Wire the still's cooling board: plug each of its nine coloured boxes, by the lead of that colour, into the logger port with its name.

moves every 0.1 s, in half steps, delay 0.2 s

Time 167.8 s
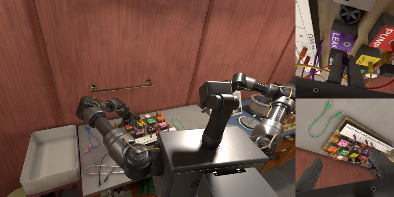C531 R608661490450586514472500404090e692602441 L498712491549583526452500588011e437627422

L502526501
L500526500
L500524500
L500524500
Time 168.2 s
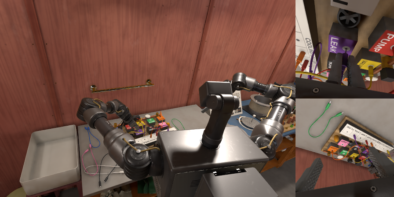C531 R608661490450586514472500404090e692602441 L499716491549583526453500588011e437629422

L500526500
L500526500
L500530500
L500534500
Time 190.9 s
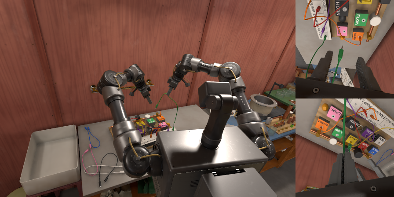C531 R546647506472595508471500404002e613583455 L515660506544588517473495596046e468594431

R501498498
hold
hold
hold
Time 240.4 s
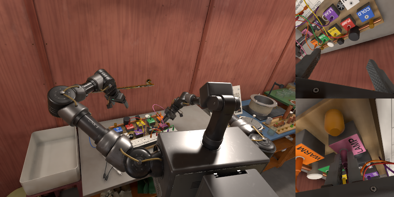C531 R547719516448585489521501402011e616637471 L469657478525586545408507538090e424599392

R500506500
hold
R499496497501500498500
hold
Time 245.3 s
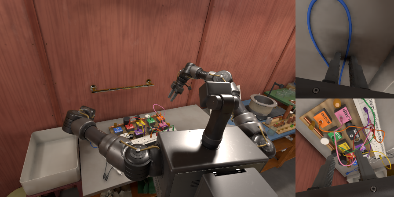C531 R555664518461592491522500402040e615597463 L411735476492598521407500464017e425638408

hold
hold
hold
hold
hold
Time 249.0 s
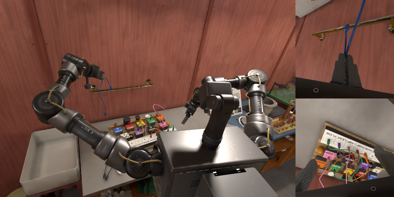C531 R576673474474596511462500408110e654591458 L440615490532557575408500539003e418598379

L538476500502502501500
L573456501502504501500
L599444501502506501500
L604450500500506500500e524462518
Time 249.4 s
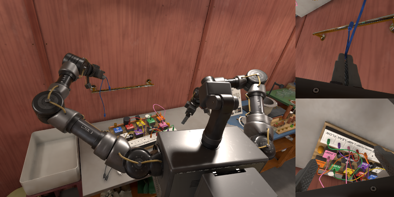C531 R576673474474596511462500408110e654591458 L444613490533557576408500540003e419598379

L610458498501508498500e526464519
L614468499501508498500
L616480500501508498500
L618486501501506498500
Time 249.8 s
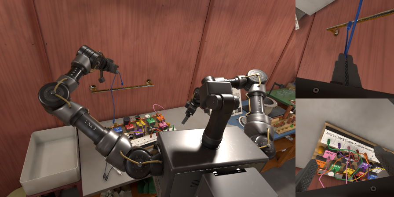C531 R577673474474596511462500408110e654591458 L464604490536556574410500544003e423591382

L623490500501506498500e534470533
L626490499501506498500
L624488498500508500500
L623490500500508500500
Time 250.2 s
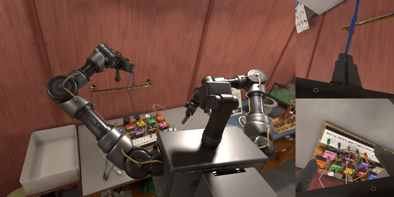C531 R576673475474596511462500408110e654591458 L488601490539556573412500547003e429586389

L620490500503508499500e554468541
L620490500503506499500e558466539
L621490499501506498500e564466541
L621490499501506498500e570468542
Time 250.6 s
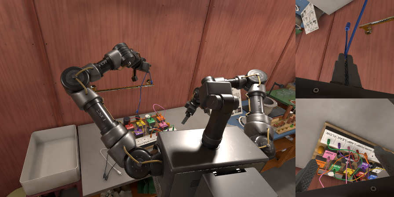C531 R576673474474596511462500408110e654591458 L511599490543555572414500551003e439580397

L613492500501506498500
L604490500503506499500
L584492498
L568494498500504500500
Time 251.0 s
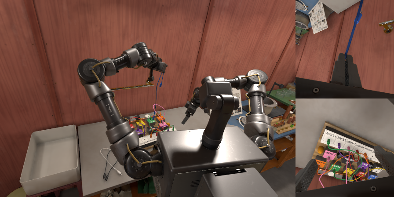C531 R577673474474596511462500408110e654591458 L534597490546555570416500555003e452573405

L558496499500504500500
L553496498e539486513
L544496502501502498500e532488509
L533496500
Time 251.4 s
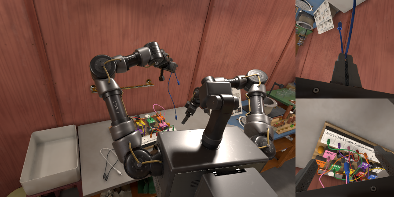C531 R576673474474596511462500408110e654591458 L548596490548555569418500557003e462570410

L517498499
hold
hold
hold
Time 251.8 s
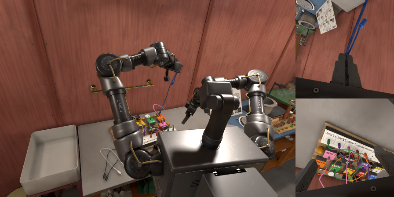C531 R577673474473596511462500408110e654591458 L554596490548554569418500557003e467569411

L500500500
hold
B500500501
B500500508
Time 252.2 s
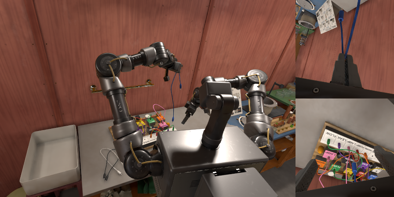C531 R576673474474596511462500408110e654591458 L554596490548554569418500557003e467569411

B500500520
B500500535
R496498500500498500500 L494500498 B500500549
R494498498 B500500560
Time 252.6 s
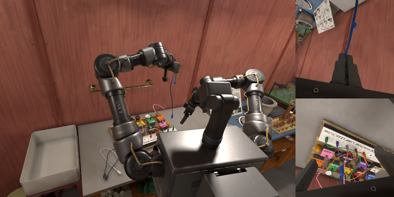C531 R573673475473596510465500406110e652591460 L549596490546554571416500554003e466569409

L492498497 B500500567
R497500498 B500500573
L499498497 B500500576
B500500578
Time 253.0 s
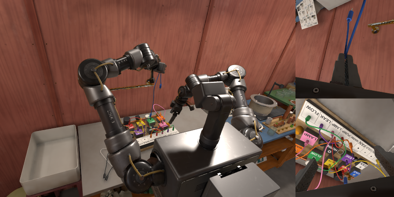C531 R549673473472596505483500401110e632591472 L523596483533554578408500539003e457569391

B500500576
B500500571
B500500562
B500500553
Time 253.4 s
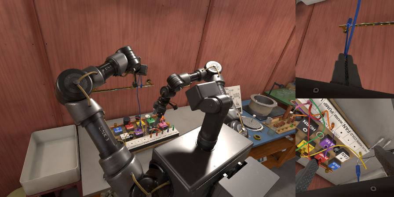C531 R522673465471596498505500400110e603591483 L494596470515554583401500517003e450569365

B500500541
R503500502 L505500503 B500500529
R503500502 B500500514
R505500503 L505500503
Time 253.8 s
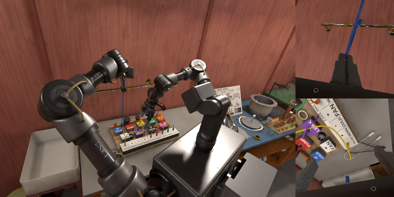C531 R505673457472596494520500402110e581591486 L478596457503554584400500503003e449569345

hold
hold
hold
hold
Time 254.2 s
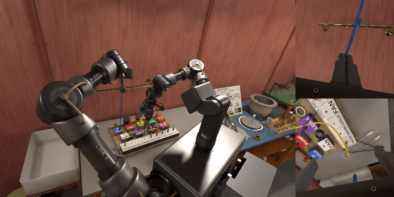C531 R504673457472596494521500402110e578591487 L477596457501554584400500501003e449569343

hold
hold
R470500495
R441500489
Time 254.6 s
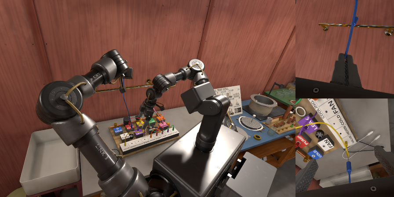C531 R504673457472596494521500402110e578591487 L477596456501554584400500501003e449569343

R421500483500502500500
R424498485
R439498488
R453498492
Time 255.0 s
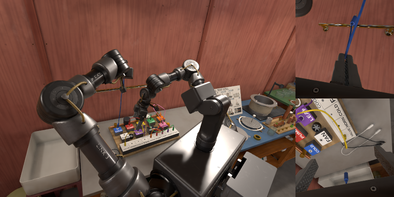C531 R494673455472596494520500402110e570591484 L477596457501554584400500501003e449569343

R462500493
R462500493
R460500492e470498481
R460500492e471498479
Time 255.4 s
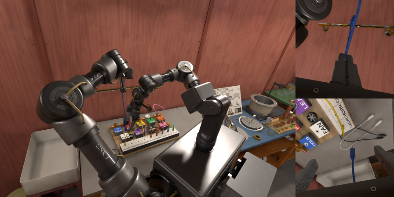C531 R484673453472596494520500402110e560592480 L477596457501554584400500501003e449569343

R462498493501502503500e472500480
R464498494
R478498498
hold
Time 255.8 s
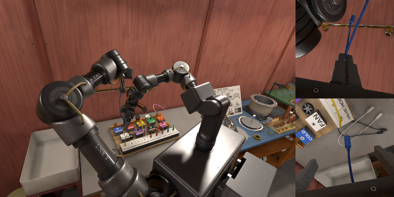C531 R476673451471596494520500402110e554592476 L477596456501554584400500501003e449569343

R498500499
hold
hold
hold
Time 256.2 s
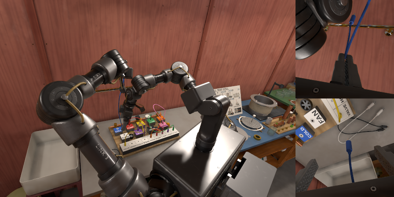C531 R474673451471595494519500402110e552593474 L477596457501554584400500501003e449569343

hold
hold
hold
hold
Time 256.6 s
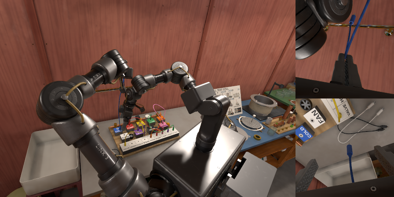C531 R474673451471595494519500402110e552593474 L477596457501554584400500501003e449569343

hold
hold
hold
hold
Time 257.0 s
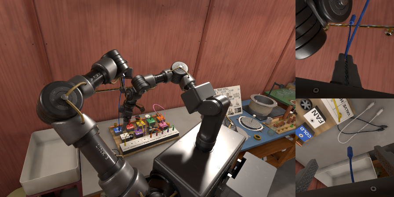C531 R474673451471595494519500402110e552593474 L477596457501554584400500501003e449569343

hold
hold
hold
R493512496497500508460
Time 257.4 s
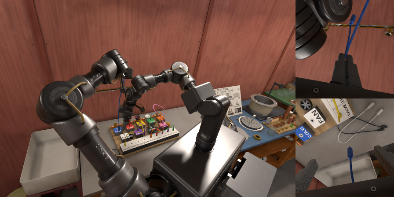C531 R474673451471595494519500402110e552593474 L477596457501554584400500501003e449569343

R486522489495500518460
R481532486495500527460
R481530486494500529463
R482528487496500526500
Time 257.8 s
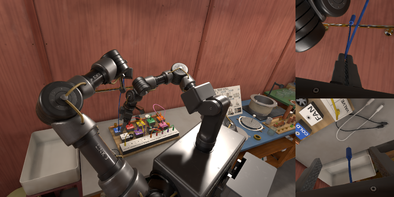C531 R472676450464593493520500402086e553595477 L477596456501554584400500501003e449569343

R486520489497500519500
R491512492497500512500
hold
hold
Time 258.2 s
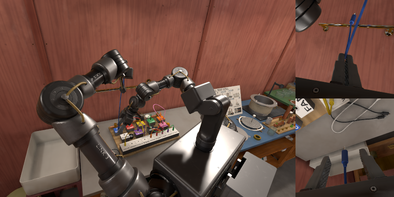C531 R469681447449586490519500402056e556604483 L477596457501554584400500501003e449569343

hold
R500498500500500500460
R500498500500500500460
R500500500500500500460
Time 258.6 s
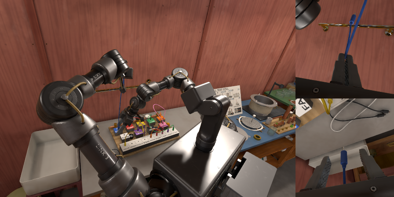C531 R469681447449585490519500402056e557605483 L477596457501554584400500501003e449569343

R501500498500500500460
R501500498500500500462
hold
hold
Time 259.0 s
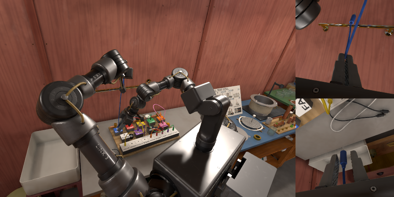C531 R469681447448585490519500402017e557605483 L477596457501554584400500501003e449569343

hold
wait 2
R525480513502500497500 L509516513
R550462526502500494500e547462511 L522530526
R578462542502500494500e573462523 L545536538
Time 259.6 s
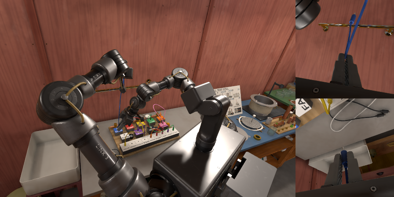C531 R469681447448585490519500402011e557605483 L477596457501554584400500501003e449569343

R595482548501500491500e583476529 L568532543
R605502552501500491500e589494535 L574540540
R602520552501500491500e586506533 L566552534
R589546547501500491500 L543570522
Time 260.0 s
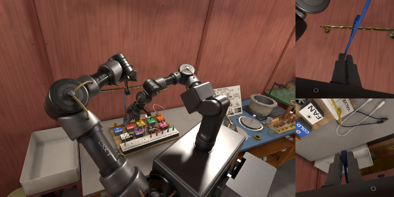C531 R482675454452587491519500402011e569599487 L484602463501554584400500501003e452570351

R569568537503498492500 L523582512
R544592523 L508590503e485536528
R521606511 L502592501e482538524
R508610503 L498588499e481538523
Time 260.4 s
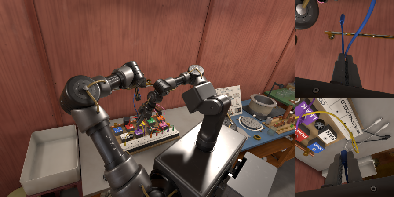C531 R499683463457590491520500402011e583603493 L494614468501554584400500501003e455573360

R502606501 L501582498e481540523
R500588500 L499566497e486534519
R501568498 L501550498e490528515
R501536498500502500500 L500526500e495514508
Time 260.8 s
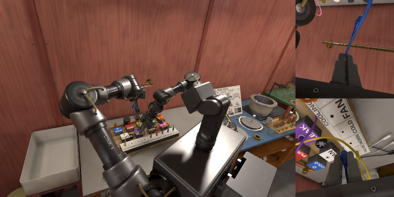C531 R502706465458590492520500402011e581620497 L494633468501554584400500501003e451582366

L501510498
R500500500
hold
hold
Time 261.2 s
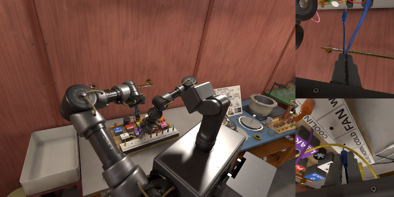C531 R502712464457590492519500402011e580623498 L494638468501554584400500502003e450584367

hold
hold
L499498502
hold
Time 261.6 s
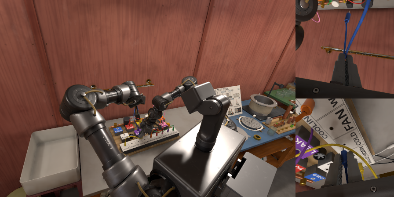C531 R502712465458590492519500402011e580623498 L494638468501554584400500502003e450584367

hold
hold
hold
hold
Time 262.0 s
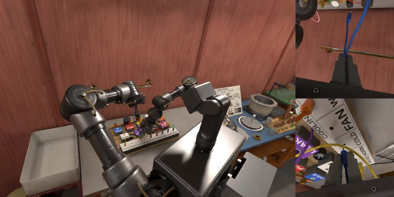C531 R502712464458590492519500402011e580623498 L494638468501554584400500501003e450584367

hold
hold
hold
hold
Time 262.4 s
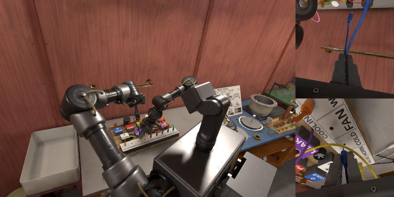C531 R502712465458590492519500402011e580623498 L494638468501554584400500501003e450584367

R493500496
R488500493499500502500
hold
R495500497
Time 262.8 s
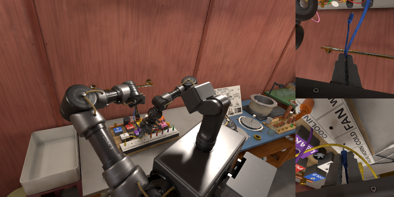C531 R502712464458590492519500402011e580623498 L494638468501554584400500501003e450584367

hold
hold
hold
R500504500
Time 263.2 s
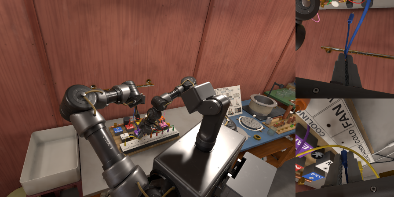C531 R501712464457590491519500402011e579623498 L494638468501554584400500501003e450584367

R500512500
R500522500
R501528498
R501528498
R500524500
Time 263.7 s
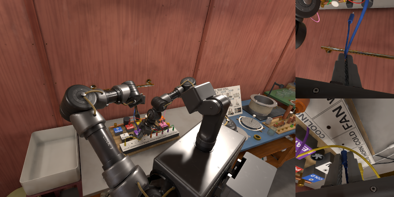C531 R500715464457590491519500402011e578626498 L494638468501554584400500501003e450584367

R500524500
R500524500
R500526500
R500530500
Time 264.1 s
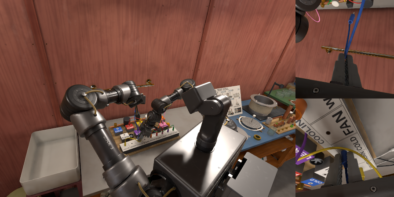C531 R501718464456590492519500402011e579628498 L494638468501554584400500501003e450584367

R500530500
R500532500
R500530500
R498530499
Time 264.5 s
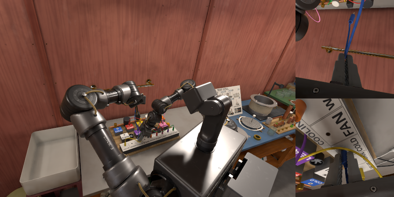C531 R501718464455589492519501402011e579629498 L494638468501554584400500502003e450584367

hold
hold
hold
R498516499499498497529
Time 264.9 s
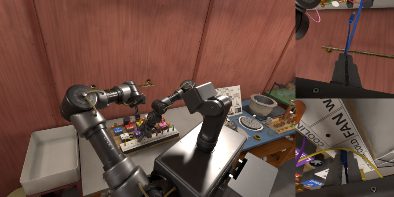C531 R501719464455589492519501402011e579629498 L494638468501554584400500502003e450584367

R500506500
R498502499
hold
hold
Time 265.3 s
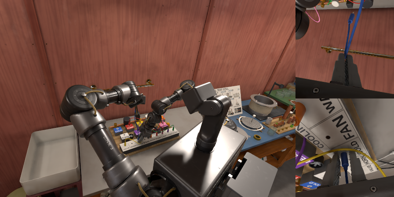C531 R501720463457590492520500402027e579630498 L494638468501554584400500501003e450584367

hold
hold
hold
hold
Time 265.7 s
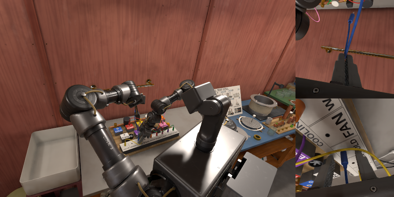C531 R501719463457590491520500402040e578629498 L494638468501554584400500501003e450584367

L501500498
hold
hold
R512468503500500500506 L495504504497508501500
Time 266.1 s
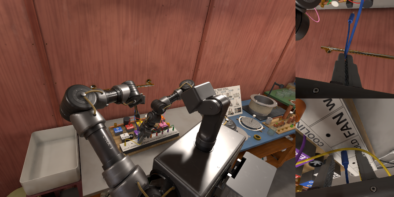C531 R500719464457590491520500402040e578629498 L494638468501554584400500501003e450584367

R523432505 L490510508494518501500
R526400504500498500500e536428499 L484514511492526502500
R521390501e535418494 L482516510492530502500
R512384503500494500500e534416488 L482514510492530502500
